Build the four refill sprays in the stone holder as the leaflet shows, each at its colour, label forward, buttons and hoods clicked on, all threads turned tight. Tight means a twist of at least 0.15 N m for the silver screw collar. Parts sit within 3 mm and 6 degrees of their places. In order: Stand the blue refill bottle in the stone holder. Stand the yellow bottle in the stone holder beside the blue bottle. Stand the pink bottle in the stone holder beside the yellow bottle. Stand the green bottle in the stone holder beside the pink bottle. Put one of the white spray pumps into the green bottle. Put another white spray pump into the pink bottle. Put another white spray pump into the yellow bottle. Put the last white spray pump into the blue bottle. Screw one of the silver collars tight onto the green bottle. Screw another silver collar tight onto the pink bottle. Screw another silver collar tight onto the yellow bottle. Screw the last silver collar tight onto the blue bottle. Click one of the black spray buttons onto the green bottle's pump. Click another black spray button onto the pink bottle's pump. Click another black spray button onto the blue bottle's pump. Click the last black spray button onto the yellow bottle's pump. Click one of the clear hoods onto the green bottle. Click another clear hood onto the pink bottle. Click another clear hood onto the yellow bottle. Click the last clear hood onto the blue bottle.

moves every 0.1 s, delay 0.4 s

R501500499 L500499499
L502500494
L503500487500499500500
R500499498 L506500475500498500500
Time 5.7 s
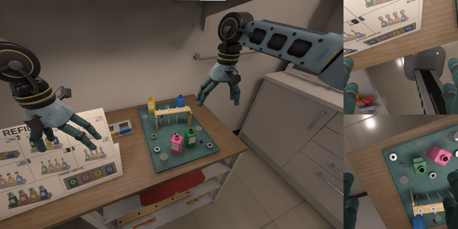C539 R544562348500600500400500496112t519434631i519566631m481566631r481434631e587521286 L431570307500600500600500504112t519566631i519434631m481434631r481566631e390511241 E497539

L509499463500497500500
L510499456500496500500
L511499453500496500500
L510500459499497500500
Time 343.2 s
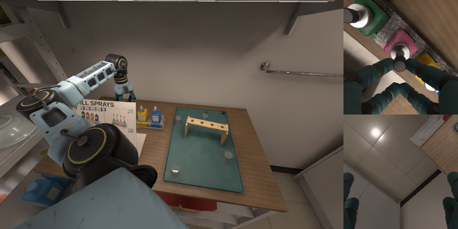C543 R628560256500600500443500582112t519434631i519566631m481566631r481434631e600519187 L442608387499600500580501560010t518512631i519486630m481494631r481504631e415558315 E555543

L499509499
L499507500
hold
L500504499
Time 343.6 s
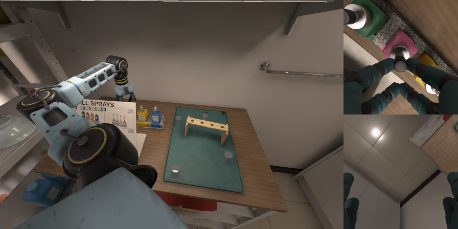C543 R628560256500600500443500582112t519434631i519566631m481566631r481434631e600519187 L442610387499600500580501560009t518512631i519487630m481494631r481504631e415558316 E555543

hold
Li500520491
hold
hold
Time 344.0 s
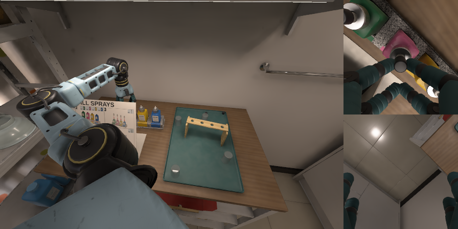C543 R628560257500600500443500582112t519434631i519566631m481566631r481434631e600519187 L442612388499600501580501560009t518512631i519487629m481494631r481504631e415558316 E555543

L499500500500500500500
hold
hold
hold
hold
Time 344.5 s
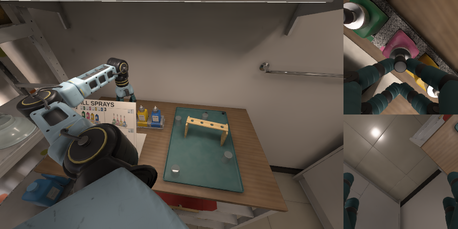C543 R628560257500600500443500582112t519434631i519566631m481566631r481434631e600519187 L442612388498600501580501560009t518512631i519486630m481494631r481504631e415558316 E555543

L499499499500500500500
Lr500479487
Lm500520488r500480487
L500500499t500487494
L500499499m500519488
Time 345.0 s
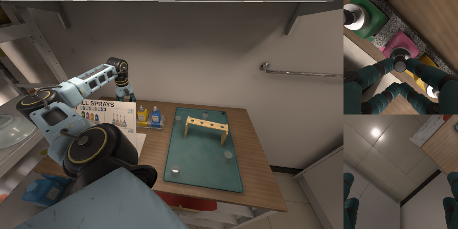C543 R628560257500600500443500582112t519434631i519566631m481566631r481434631e600519187 L442611388498600501580501560010t518512631i519486630m481494631r481504631e415558316 E555543

Lr500481487
Li500521490m500518488
Lr500482488
Lt501488495i500519491m500515490r500485489
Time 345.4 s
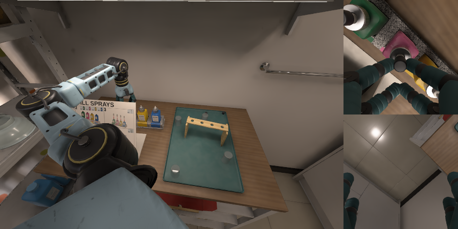C543 R628560257500600500443500582112t519434631i519566631m481566631r481434631e600519187 L442611388498600501580501560010t518512631i519486630m481494631r481504631e415558316 E555543

Lt500495498i500509496m500504496r500496496
Lt500501500i500499500m500494501r500506501
Lt500503500i500497500m500492501r500508501
Lt500504500i500496500m500490501r500510501
Lt500509500i500491500m500486501r500516501
Lm500489501r500513501
Lt500504501i500495501
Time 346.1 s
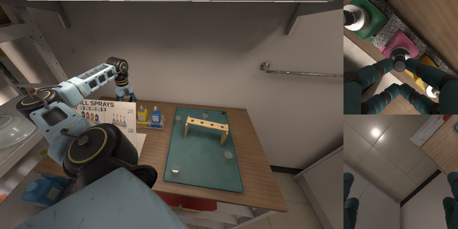C543 R628560256500600500443500582112t519434631i519566631m481566631r481434631e600519187 L442611388498600501580501560011t518513631i519485630m481492629r481506629e415558316 E555543

Li500501501m500497501r500504501
L500496498t500499500r500501500
L500491497499500500500m500500501
L500483497m500501500r500499500
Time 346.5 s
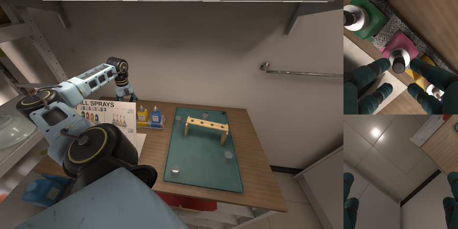C543 R628560256500600500443500582112t519434631i519566631m481566631r481434631e600519187 L442611388498600501580501560026t518520631i519478630m481480630r481519630e415558315 E555543

L500477498
L499476498m500501500r500499500
L499480499m500501500
L500486499m500501500r500499500
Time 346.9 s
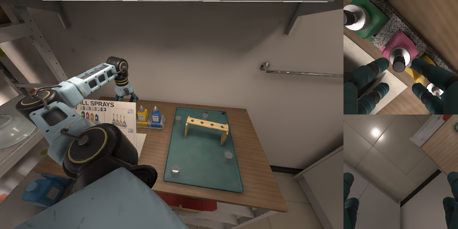C543 R628560256500600500443500582112t519434631i519566631m481566631r481434631e600519187 L442610387498600501580501560026t518521631i519478631m481477631r481523631e415558315 E555543

Lm500501500
Lm500501500r500499500
hold
hold
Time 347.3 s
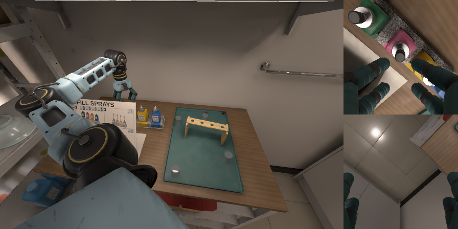C543 R628560256500600500443500582112t519434631i519566631m481566631r481434631e600519187 L442602387498600500580501560026t518521631i519479631m481478631r481522631e416556316 E555543

B501499498
B507493487
L500499498 B515483469
B523475453
B527470444
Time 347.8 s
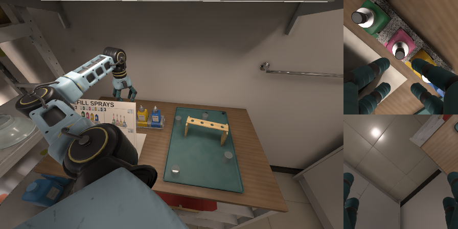C543 R628560256500600500443500582112t519434631i519566631m481566631r481434631e600519187 L442601387498600500580501560026t518521631i519479631m481479631r481521631e416556316 E555543

B528468443
B524472449
B518480462
B509490480
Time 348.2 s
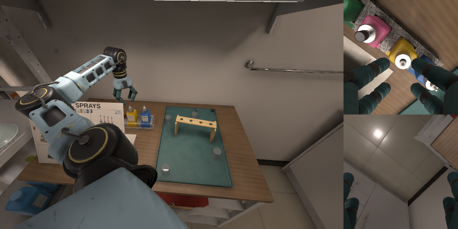C543 R629560256500600500443500582112t519434631i519566631m481566631r481434631e603520183 L443601387499600500580501560026t518521631i519479631m481479631r481521631e422556317 E555543

B507497489
B515499480
B528498462
B539496449
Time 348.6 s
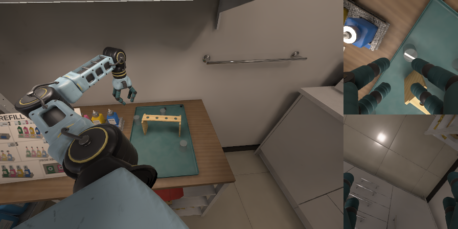C543 R627561256499600500443499582112t519434631i519566631m481566631r481434631e597519187 L441601387497600500580502560026t518521631i519479631m481479631r481521631e413556316 E555543

L510498500500500501500 B544495443
B542495445
L498498497 B534496455
B522498470
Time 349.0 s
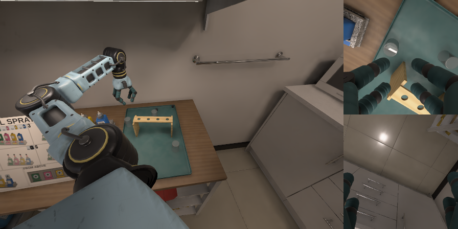C543 R629559257501600500443500582112t519434631i519566631m481566631r481434631e604520186 L444602388499600500580501560026t518521631i519479631m481479631r481521631e423556320 E555543

hold
hold
hold
hold
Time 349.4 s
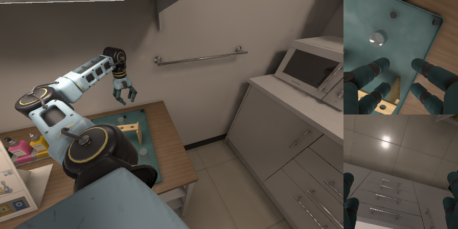C543 R627561256499600500443500582112t519434631i519566631m481566631r481434631e597519185 L441601387498600500580502560026t518521631i519479631m481479631r481521631e413556315 E555543

hold
hold
hold
hold
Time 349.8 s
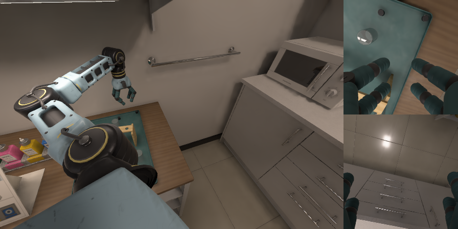C543 R628559256500600500443500582112t519434631i519566631m481566631r481434631e601519186 L442601387499600500580501560026t518521631i519479631m481479631r481521631e416556316 E555543

hold
hold
hold
E503500
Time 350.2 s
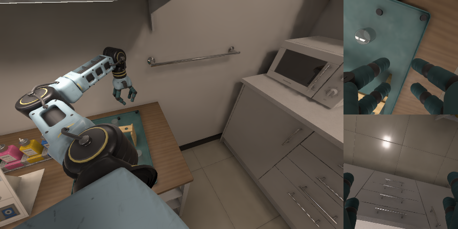C543 R628560256499600500443500582112t519434631i519566631m481566631r481434631e599519186 L442601387498600500580501560026t518521631i519479631m481479631r481521631e415556316 E555543

E521499
E551497
E582496
E600495
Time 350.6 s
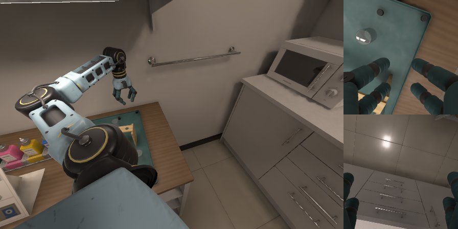C543 R628560256500600500443500582112t519434631i519566631m481566631r481434631e600519187 L442601387499600500580501560026t518521631i519479631m481479631r481521631e416556316 E555543

E597495
E572496
hold
hold
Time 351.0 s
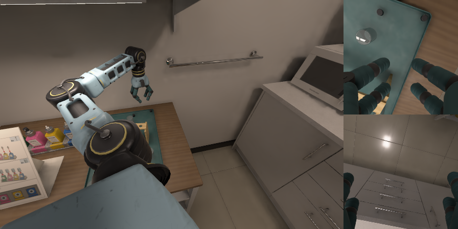C542 R631560234500600500458500591112t519434631i519566631m481566631r481434631e591520170 L471602395499600500589501545026t518521631i519479631m481479631r481521631e433556330 E565543

hold
hold
hold
hold
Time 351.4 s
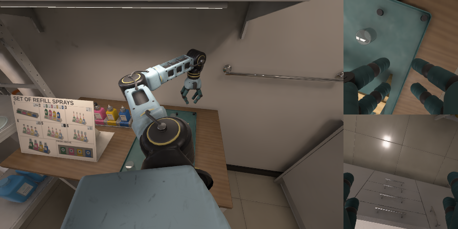C541 R626561189500600500491500600112t519434631i519566631m481566631r481434631e567520143 L531602395499600501599501512026t518521631i519479631m481479631r481521631e472557347 E585541

hold
L502499502500497500500
L506502506500492500500
L513517513500485499500
L520533519500479499500
L523547522500475499500
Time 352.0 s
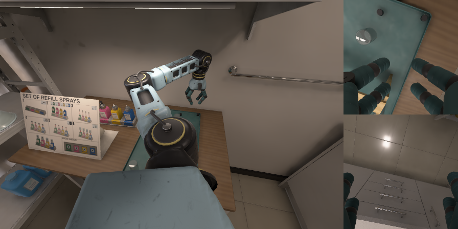C541 R625561187500600500493500600112t519434631i519566631m481566631r481434631e565520141 L534602394499600501599501510026t518521631i519479631m481479631r481521631e474557347 E586541

L525553524501474499500
L524553523501474499500
L522549522501475499500
L517539518502480499500
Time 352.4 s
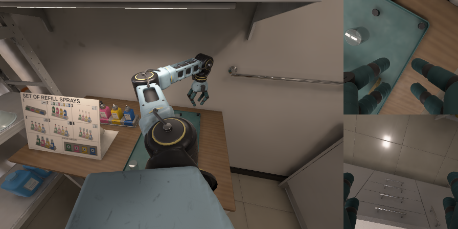C541 R626561187500600500493500600112t519434631i519566631m481566631r481434631e565520141 L539609399499600499596501528026t518521631i519479631m481479631r481521631e480556349 E586541

L512527514502485499500
L506515508
hold
L500501500
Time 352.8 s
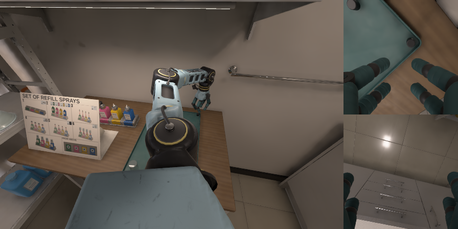C541 R625561186500600500493500600112t519434631i519566631m481566631r481434631e565520141 L547628407499600498583502555025t518521631i519479631m481479631r481521631e495555353 E586541

hold
hold
L499505500501499500500
L499511500
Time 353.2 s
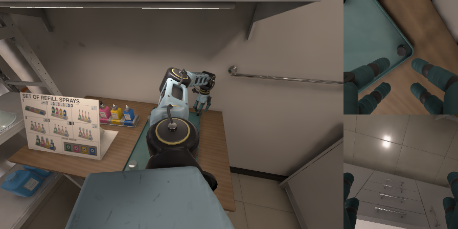C541 R625561186500600500493500600112t519434631i519566631m481566631r481434631e565520141 L550633410500600499577500563025t518521631i519479631m481479631r481521631e504555353 E586541

L498515500
L498516500
L499515500
L499513500
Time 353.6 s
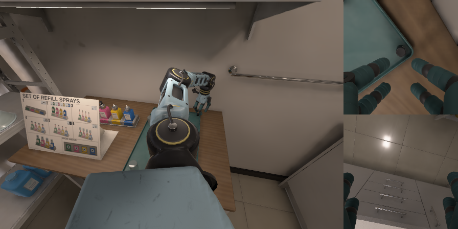C541 R625561186500600500493500600112t519434631i519566631m481566631r481434631e565520141 L550634411500600500577500564025t518521631i519479631m481479631r481521631e504555353 E586541

L499508499
hold
hold
hold
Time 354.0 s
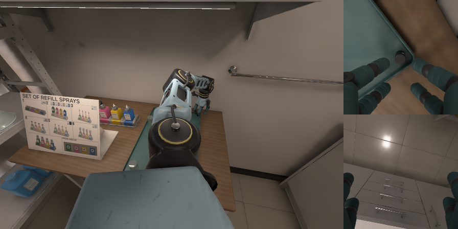C541 R625561186500600500493500600112t519434631i519566631m481566631r481434631e565520141 L550641411500600500577500564025t518521631i519479631m481479631r481521631e508557353 E586541

Lt500496500i500506500m500505500r500496500
hold
Lt500496500m500505500r500496500
Lt500496500i500506500m500505500r500496500
Lt500496500i500506500m500505500r500496500
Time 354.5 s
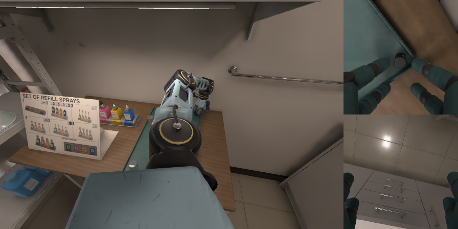C541 R625561186500600500493500600112t519434631i519566631m481566631r481434631e565520141 L550642411500600500577500564024t518520631i519479631m481479631r481521631e509557353 E586541

Lt500496500m500505500r500496500
Lt501500500i500501500m500505500r500496500
Lt500501500m500505500r500496500
Lm500505500r500496500
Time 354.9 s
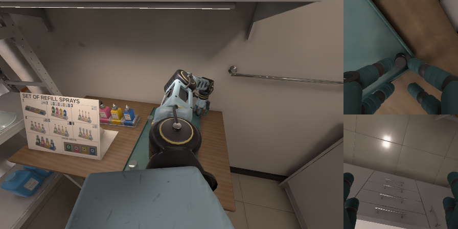C541 R625561186500600500493500600112t519434631i519566631m481566631r481434631e565520141 L550642411500600500577500564012t518515631i519486631m481485631r481516631e509557353 E586541

Lm500505500r500496500
Lm500505500r500496500
Lr500496500
Lr500498500
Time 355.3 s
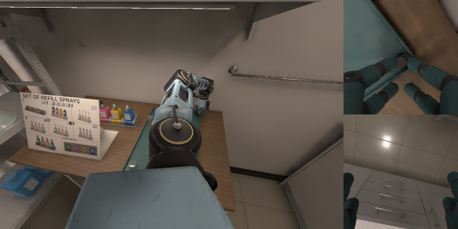C541 R625561186500600500493500600112t519434631i519566631m481566631r481434631e565520141 L550642411500600500577500564012t519515631i519487632m481490631r481512631e509557353 E586541

Lt500496499i500507498m500504498r500496498
L498499498
L495499497m500505498r500496498
L492499496m500505498
L489499496
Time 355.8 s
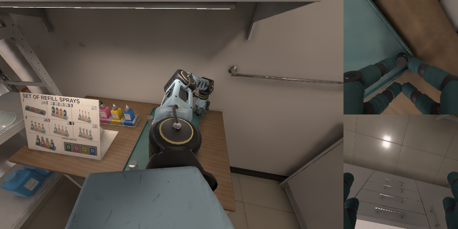C541 R625561186500600500493500600112t519434631i519566631m481566631r481434631e565520141 L550642411500600500577500564013t518516631i519487632m481494632r481509631e509557353 E586541

L488499495
L487499495t500496499
L487499495
L487499495
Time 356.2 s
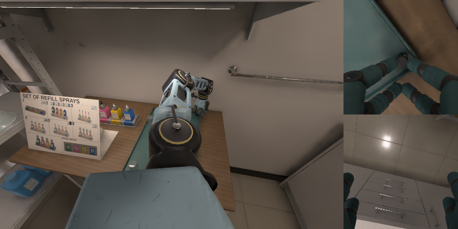C541 R625561186500600500493500600112t519434631i519566631m481566631r481434631e565520141 L548642411500600500577500564010t518515631i519489631m481495631r481508631e507557353 E586541

L487499495
L488499496
L487500496
L487500495
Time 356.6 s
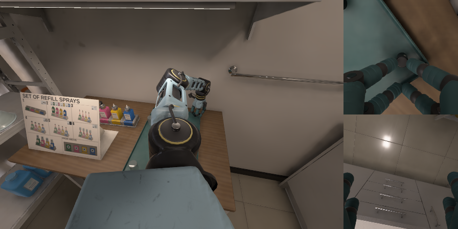C541 R625561186500600500493500600112t519434631i519566631m481566631r481434631e565520141 L544642409500600500577500564009t518514631i519489631m481495631r481508631e500556353 E586541

L487499495
L488499495
L489500496
L492500497500500500500
